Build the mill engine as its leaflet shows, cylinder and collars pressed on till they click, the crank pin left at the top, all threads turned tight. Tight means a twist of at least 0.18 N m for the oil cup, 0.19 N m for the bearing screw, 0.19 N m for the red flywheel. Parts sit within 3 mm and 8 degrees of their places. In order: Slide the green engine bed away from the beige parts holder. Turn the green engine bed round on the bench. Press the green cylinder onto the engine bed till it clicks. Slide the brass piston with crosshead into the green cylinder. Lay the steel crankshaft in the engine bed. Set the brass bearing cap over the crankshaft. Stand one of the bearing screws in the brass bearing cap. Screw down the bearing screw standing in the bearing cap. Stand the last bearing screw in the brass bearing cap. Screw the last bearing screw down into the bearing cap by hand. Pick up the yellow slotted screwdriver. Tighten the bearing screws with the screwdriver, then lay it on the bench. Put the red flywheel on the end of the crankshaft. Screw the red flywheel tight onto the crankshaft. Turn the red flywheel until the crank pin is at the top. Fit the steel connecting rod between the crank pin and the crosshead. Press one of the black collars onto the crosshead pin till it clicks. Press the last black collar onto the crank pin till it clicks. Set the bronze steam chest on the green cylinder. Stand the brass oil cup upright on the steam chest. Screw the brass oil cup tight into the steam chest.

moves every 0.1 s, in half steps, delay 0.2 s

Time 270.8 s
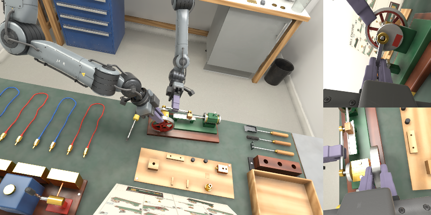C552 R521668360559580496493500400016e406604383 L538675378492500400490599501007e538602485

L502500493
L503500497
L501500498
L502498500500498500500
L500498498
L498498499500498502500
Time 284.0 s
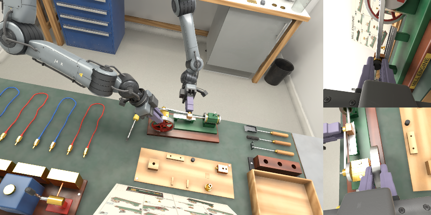C552 R521668360562578496493500400016e404604384 L555677378492500400500600500015e540606481

L500500500
hold
hold
hold
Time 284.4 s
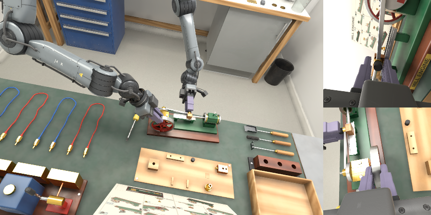C552 R521668360562578496493500400016e404604384 L555677378492500400500600500024e540606480

L501500512
L501502522500498500476
L503504528
L503504528
L501502522
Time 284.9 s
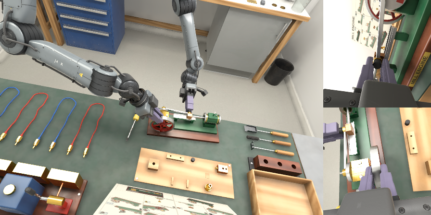C552 R521668360562578496493500400016e404604384 L555677380493500400500600500015e540605482

hold
hold
hold
hold
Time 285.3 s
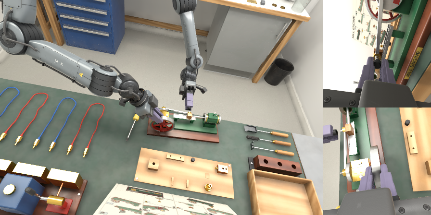C552 R521668360562578496493500400016e404604384 L555677384493500400500600500015e540604483

L500500500
hold
L502500500
L500502500
hold
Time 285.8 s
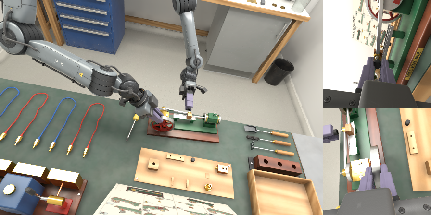C552 R521668360562578496493500400016e404604384 L555677384493500400500600500015e540604483

L500500502
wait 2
L500500500498500499500
L500500498494500499500
L500500498492502502500
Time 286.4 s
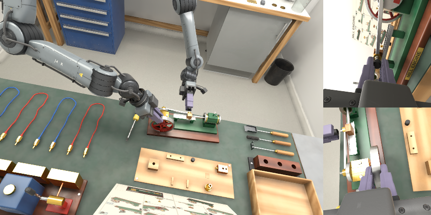C552 R521668360562578496493500400016e404604384 L555677384493500400500600500015e541604483

L500500498492502502500
L499500496494500499500
L498500492496500499500
L501500494
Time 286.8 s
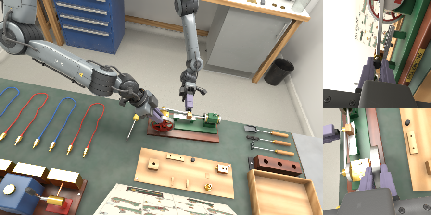C552 R521668360562578496493500400016e404604384 L555677383492494400499600494015e543606480

L501500494
L499500494500500500500
L498500492
L499498488
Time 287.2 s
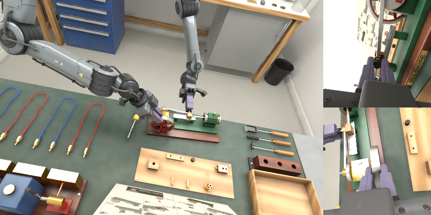C552 R521668360562578496493500400016e404604384 L555677381492492401500600492015e544606479

L501498485
L500496484
L498494476
L499494471e490508484
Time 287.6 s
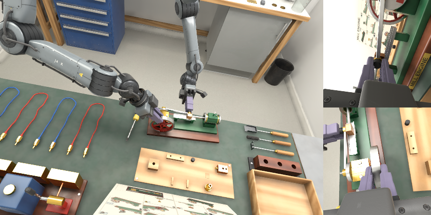C552 R521668360562578496493500400016e404604384 L555677379492492401500600492015e544607478

L499496469
L499496469
L499494469
hold
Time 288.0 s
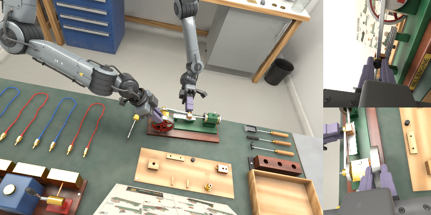C552 R521668360562578495493500400016e404604384 L555677379492493401500600493015e542607477

hold
L499496480
L499498488
L501500498
L501502506
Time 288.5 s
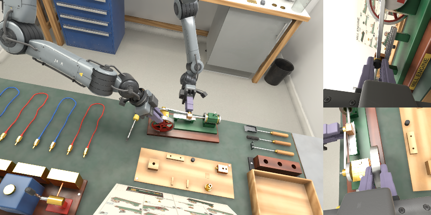C552 R521668360562578496493500400016e404604384 L555677379492493401500600493015e542607477

L501502506
hold
hold
hold
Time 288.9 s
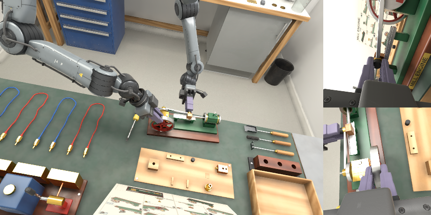C552 R521668360562578496493501400016e404604384 L555677379492492401500600492015e543607477

L501500504500500500513
hold
hold
hold
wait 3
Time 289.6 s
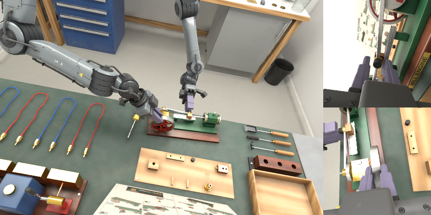C552 R521668360562578496493500400016e404604384 L555677380492492401500600492028e543607477

hold
L500502510
L501500520502500500504
L502494534510500498500
L502486543517500494500
L504476532532500488500
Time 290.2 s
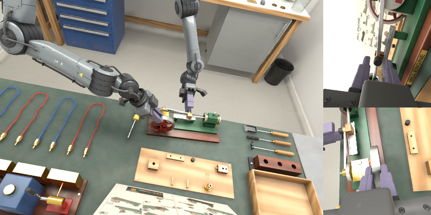C552 R521668360562578496493500400016e404604384 L555677382492493401500600493028e543606479

L504468509543502481500
L505466480549504480500
L507468453553504479500e460478520
L506474431553506479500e478502493
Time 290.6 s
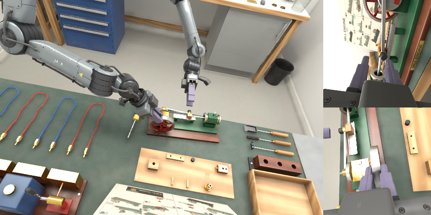C552 R521668360562578496493500400016e404604384 L556671387492521403511597520032e534597492

L503480419553508479500
L502486413551508481500
L501492411552508483500
L500500414548510484500e546566400
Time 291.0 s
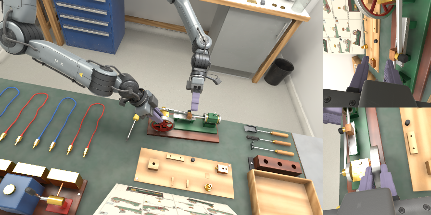C552 R521668360562578496493500400016e404604384 L557666371493558419526580555032e530597492

L501504418546512487500e547564380
L501510419547512489500e542556360
L503516419547512489500e528544343
L502526423549514488500e513528334
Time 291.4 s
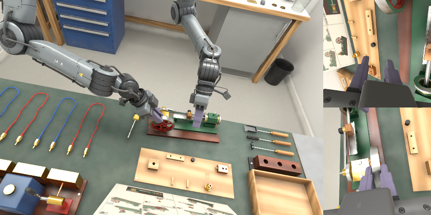C552 R521668360562578496493500400016e404604384 L557665351495583445539553576032e539610471

L501534428549514490500
L500544440548514493500
L501552454544514493500
L500546473532510494500
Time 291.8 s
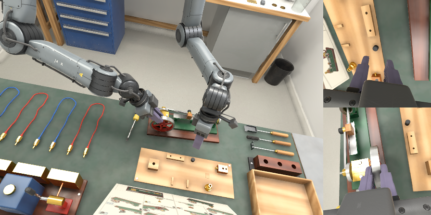C552 R521668360562578496493500400016e404604384 L558672334498598478550520584032e544616436

L502534491520506497500
L500520502510502500500
hold
hold
